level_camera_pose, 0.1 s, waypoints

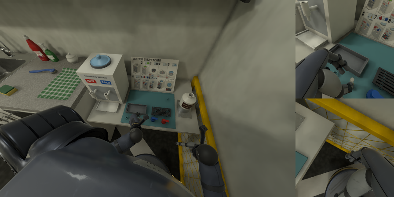R 222 643 122, -49 81 32, 85 53 -4, 96, tips 15 -12 123, 21 106 124, 4 106 125, -13 107 122, -28 104 102. L -44 661 310, 43 79 44, 72 0 -70, 27, tips 15 -26 125, 23 -68 125, 6 -67 125, -10 -40 66, -21 -39 59. Base. Head 28 54. Camera 763, 0 81 59, 100 0 0
R555661280451581532585553496096t500500500i500500500m500500500r500500500l500500500 L489665328543579544572500430027t500500500i500500500m500500500r500500500l500500500 B500500500 E500500

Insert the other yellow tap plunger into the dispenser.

L491673331543579544572500430027t499500500r500499499l499500500
